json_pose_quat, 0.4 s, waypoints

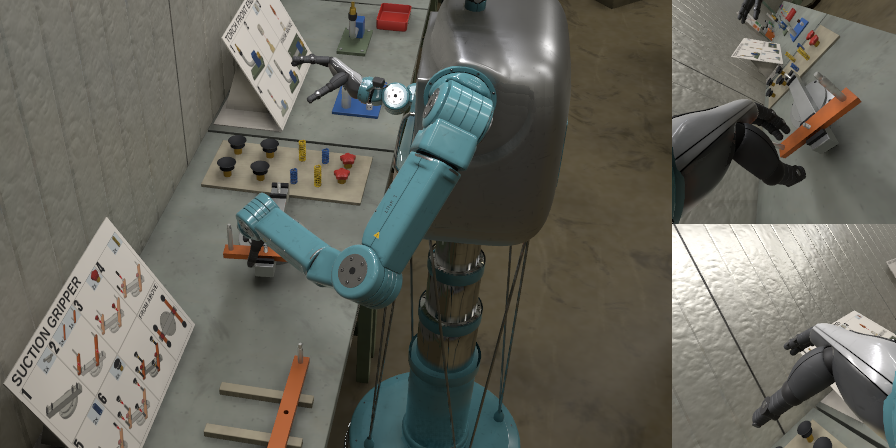R 402 -314 1100, 88 46 -9, 46 -80 38, 96, tips 15 -12 123, 21 106 124, 4 106 125. L 425 142 954, 21 -5 -98, -27 96 -11, 55, tips 15 -12 124, 24 -82 126, 7 -82 126. Base. Camera 20 1511 2167, 13 -77 -63, -99 -17 1
{"right": {"position": [0.402, -0.314, 1.100], "rotation": [0.031, -0.671, -0.311, -0.673], "gripper": 0.096, "thumb": [0.015, -0.012, 0.123], "index": [0.021, 0.106, 0.124], "middle": [0.004, 0.106, 0.125]}, "left": {"position": [0.425, 0.142, 0.954], "rotation": [0.101, -0.140, 0.984, -0.039], "gripper": 0.055, "thumb": [0.015, -0.012, 0.124], "index": [0.024, -0.082, 0.126], "middle": [0.007, -0.082, 0.126]}, "base": [0.000, 0.000, 0.000]}

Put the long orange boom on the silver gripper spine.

{"left": {"position": [0.426, 0.254, 0.937], "rotation": [0.226, -0.312, 0.920, -0.069], "thumb": [0.015, -0.011, 0.124]}}
